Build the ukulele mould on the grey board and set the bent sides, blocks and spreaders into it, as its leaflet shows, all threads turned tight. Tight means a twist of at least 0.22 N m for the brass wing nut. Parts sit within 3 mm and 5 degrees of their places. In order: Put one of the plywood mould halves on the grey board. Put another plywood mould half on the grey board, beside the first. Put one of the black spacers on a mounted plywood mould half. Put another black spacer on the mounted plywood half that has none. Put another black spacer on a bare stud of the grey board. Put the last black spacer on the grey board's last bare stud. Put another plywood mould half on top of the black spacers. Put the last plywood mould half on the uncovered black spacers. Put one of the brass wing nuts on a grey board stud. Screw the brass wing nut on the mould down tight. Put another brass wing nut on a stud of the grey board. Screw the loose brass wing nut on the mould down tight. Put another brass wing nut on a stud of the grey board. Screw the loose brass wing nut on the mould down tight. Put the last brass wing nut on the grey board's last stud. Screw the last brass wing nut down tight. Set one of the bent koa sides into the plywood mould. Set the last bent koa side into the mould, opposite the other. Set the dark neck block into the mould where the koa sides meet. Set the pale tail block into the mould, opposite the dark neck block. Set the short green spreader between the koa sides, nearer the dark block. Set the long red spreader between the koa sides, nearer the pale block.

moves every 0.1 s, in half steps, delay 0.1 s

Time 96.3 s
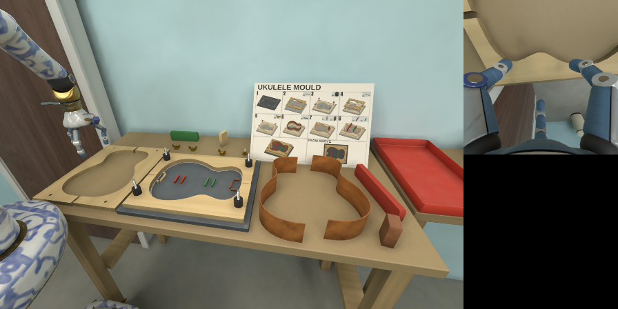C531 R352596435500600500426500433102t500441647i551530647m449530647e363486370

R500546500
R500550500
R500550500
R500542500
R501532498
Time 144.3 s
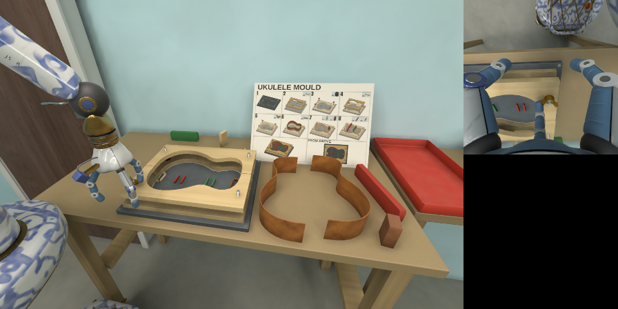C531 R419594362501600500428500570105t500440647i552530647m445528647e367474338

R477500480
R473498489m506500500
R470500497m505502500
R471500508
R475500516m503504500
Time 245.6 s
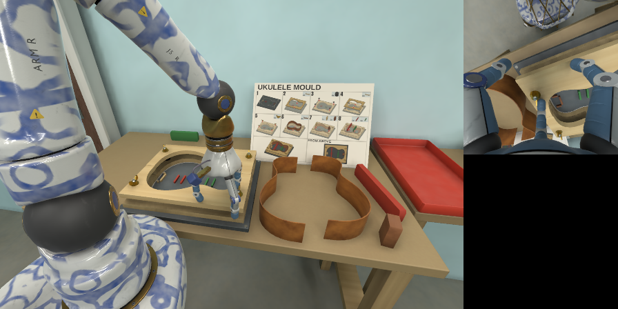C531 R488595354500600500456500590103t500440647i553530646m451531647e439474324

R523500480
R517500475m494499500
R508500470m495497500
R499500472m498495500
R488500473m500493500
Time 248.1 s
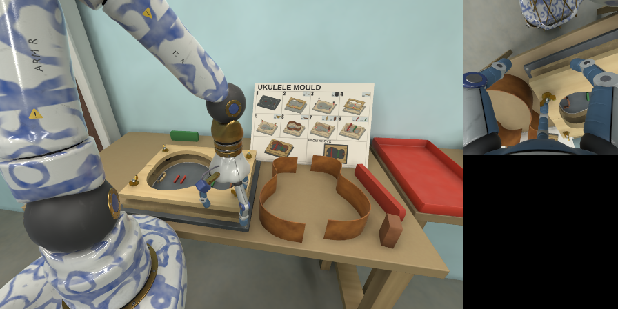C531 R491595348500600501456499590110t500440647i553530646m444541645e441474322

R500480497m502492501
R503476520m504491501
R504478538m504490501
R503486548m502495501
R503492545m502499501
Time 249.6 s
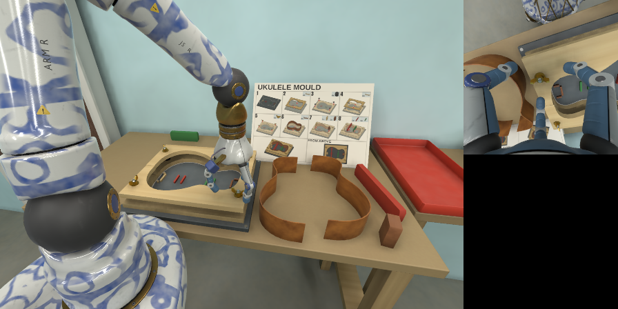C531 R494590360500600500446500584081t500451647i541524646m457524647e439475329

R509518512500486500500t500505500i489494489m511494491
R505518506501492498500t500509494i490494489m511494488
R503516502501496498500t500512489i492495492m510495491
R500510500t500512487i497498497m503499495
R500506500t500511491i497499499m502499498
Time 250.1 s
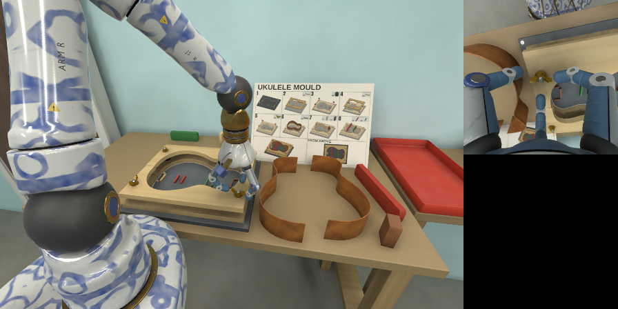C531 R495595362500600500439500579046t500465637i525514633m474515633e441478337

Rt500507497i498499499m503498499
Rt500504503i491495495m510494495
Rt500495503i499499500m502499500
Rt500500498
Rt500509496i501500502m500500502
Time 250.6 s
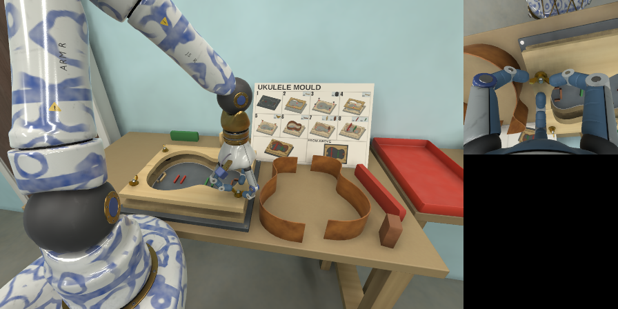C531 R495595362500600500439500579036t500469636i521512631m479512631e441478337

R500510500t500509497i497498501m503498501
R500518500
R500520500t500504499i496498500m504497500
R500514500500502500500t500503500i496498500m504497500
R500508500500512500500t500503500i496498500m504498500
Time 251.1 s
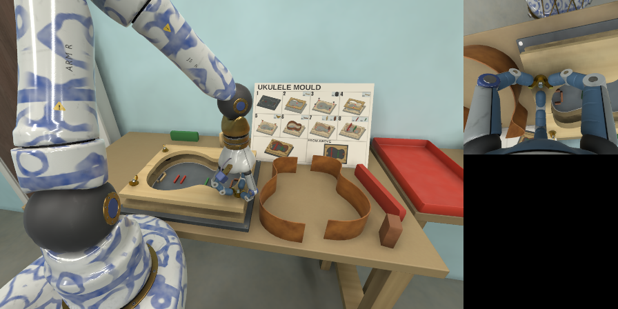C531 R495599362500600500439500579026t500479633i518511632m482510633e441479340

R500502500502528501500t500503500i496498500m504498500
R500500500500560500500t500504500i496498500m504498500
R500500500500592500500t500504500i495498500m504498500e478512529
R502500501500608500500t500504500m504498500
R502500501500612500500t500504500i494499499m500500499
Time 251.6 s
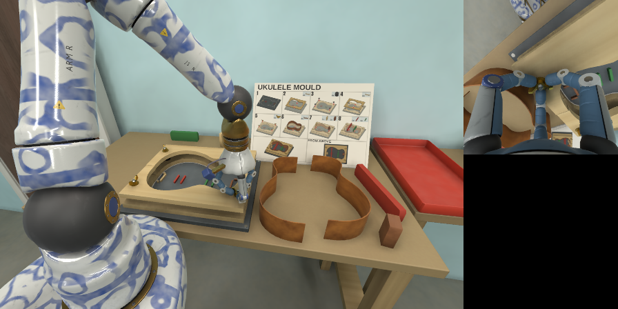C531 R495599362500600500485500599016t500484633i516507634m487508633e439480343

R504500501500614500500t500504500i493499499m500500499e470524542
R504500501500614500500t500500499
R503500502498614499500t500499500i491500499
R504500501498614499500e467536550
R506500499501614498500i490502498
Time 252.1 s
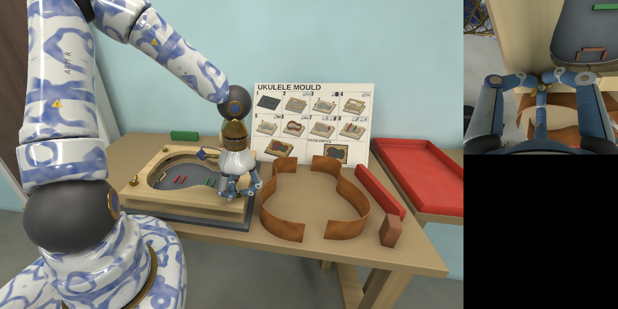C531 R494599362499600500582501557016t500486633i517499634m486510633e430488356

R507500498501614498500i488503498m500498499e471544551
R507500498500614500500
R507500498500614500500t500501500i490509498m501497499
R506500495500616500500t500506496i484507493m508492494e480548545
R506500492500610500500t500511493i479505488m514487489e484550543
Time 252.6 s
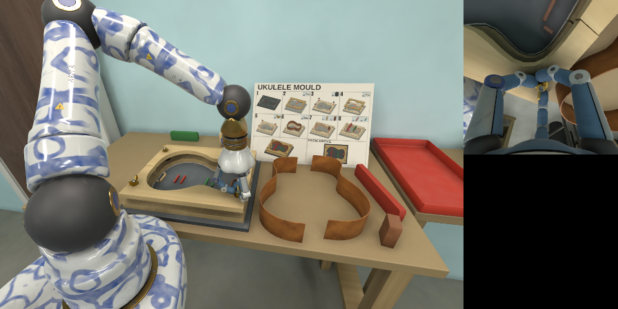C531 R495599363500600500596500471018t500486633i515491633m486514633e424497366

R505500494500586500500t500513491i474504484m517483485e491538531
R503498492501558498500i477506486e495522516
R500498497500482500500t500511493i478508488m513479487e502492494
Ri478509489
Rm509477489
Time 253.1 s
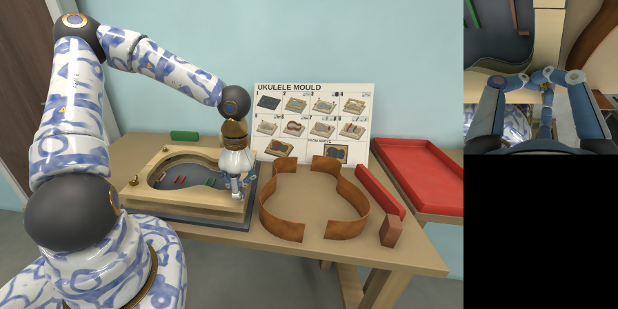C531 R495600363500600499579500439013t500491630i510487629m494518631e421504372

Rt500511493i478506487m511479487
hold
R501500498500500500500i477506487m512479487
hold
hold
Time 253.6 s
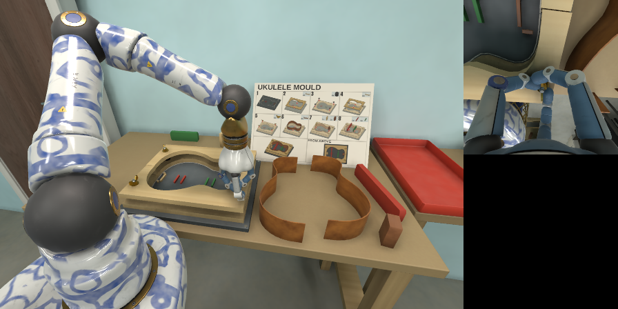C531 R495600364500600499580499440013t500492631i511487630m495517631e421504371

Rt500512493
R500500500500500500500
Rt500512492
Ri477505486
Rt500510492i478505486
Ri480502486m512481486
R502500497502498501500t500504495i486505490m508484490
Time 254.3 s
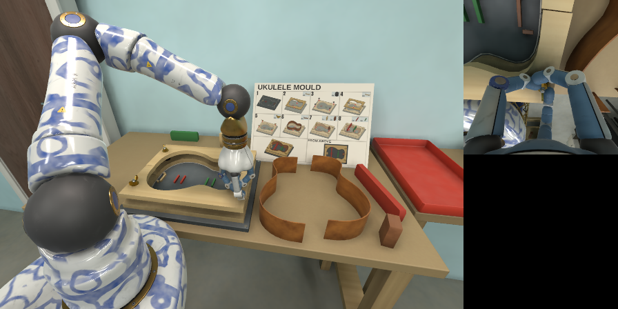C531 R495599364500600498580499440012t500493631i510488630m496518631e420504371

R502500494504498501500t500491500i501513498m496491497
Rt500483502i515521502m478503506
Rt500479504i517522503m475507509
R499496494t500484504i516523503m472508510
R498488496t500492501i507514501m474507507
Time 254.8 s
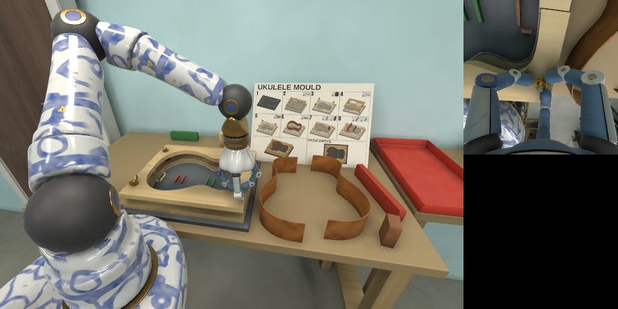C531 R495599363500600500580500441028t500475633i523507632m491514627e421503371

R497470498i501506500m477505505
R497454498t500500499i497501500m483501502
R500452500m499495500
R502462501m507494499
R502478501i499499501m510495499
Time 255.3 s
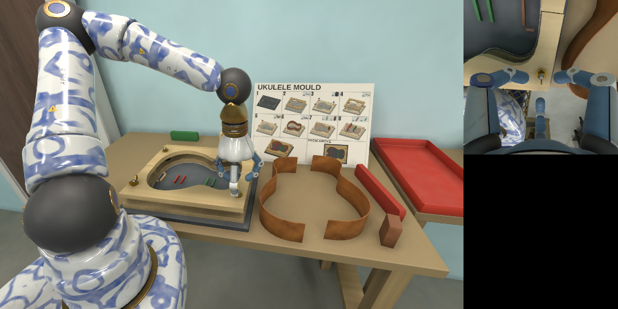C531 R495590363500600500580500441049t500471633i526515632m467518634e419500367

Rt500501500i498499501
hold
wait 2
Rt500495504i505503504m496502504
Rt500480513i518510513m483510513
Rt500461515i535520515m466520515
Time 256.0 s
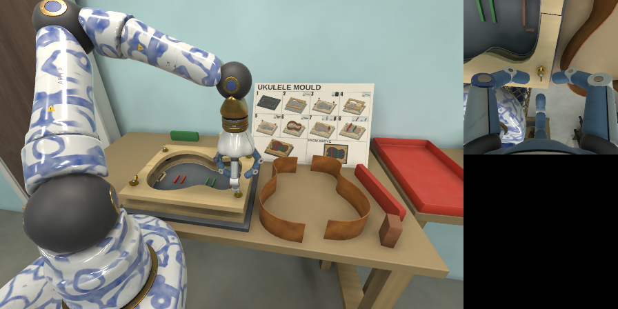C531 R495588363500600500580500441042t500471634i525514634m474514634e418499366

Rt500459510i540523509m460524509
Rt500465502i530517502
Rt500481498i516509498m484509498
Rt500491498
Ri502501499
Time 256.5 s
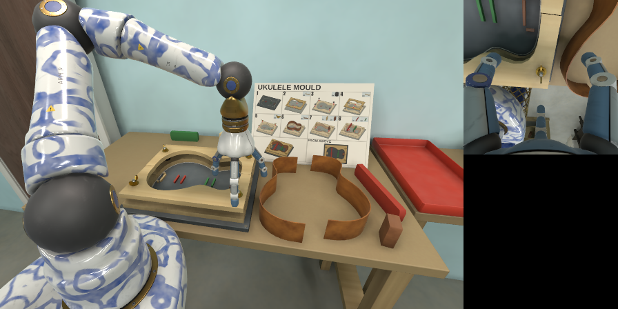C531 R495588363500600500580500441142t500421648i569540647m432540647e418499366

Rt500503500i499500500m501499500
R506500505500492500500t500510500i494497500m507496500
R514498511500480500500t500513500i490494500m510494500
R527498521500464500500t500510499i491495499m509495499e529494502
R537498531500448500500t500507499i492495499m509495499e539492502
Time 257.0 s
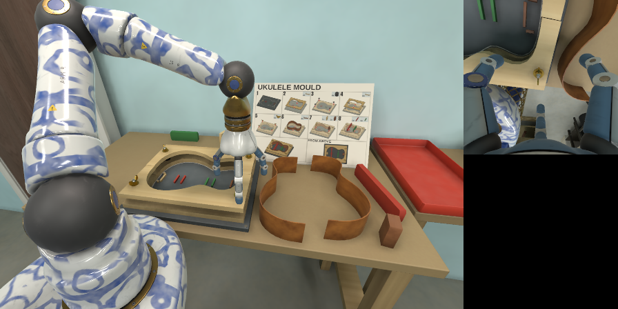C531 R498588365500600500588500452124t500431647i561535647m439535647e421498366

R546496538500436500500t500505500i491495500m509495500e548490499
R548496539500432500500t500505500i490494500m510494500e552490497
R550496541502432501500t500505500i490494500m511494500e552494497
R550496541502432501500t500506500i490494500m510494500e553498500
R551496539503432500500t500507500i490494500m510494500
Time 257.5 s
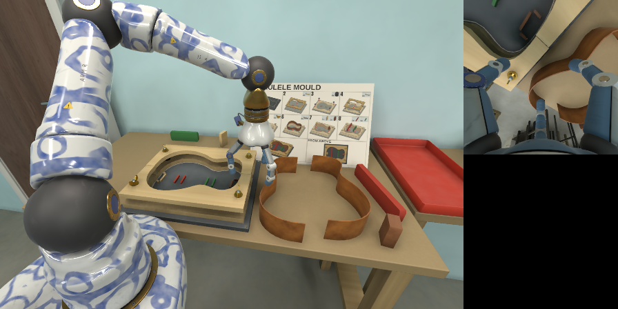C531 R510587376499600499599501511097t500439646i548528647m453527647e435497367

R550496541503432500500t500508500i490494500m510494500
R548496539501434498500t500509500i490494500m510494500
R545496537501438498500t500509500i490494500m510494500
R535498527501452498500t500508500i489494500m511494500e532510504
R524498518503470500500t500511500i489494500m511494500
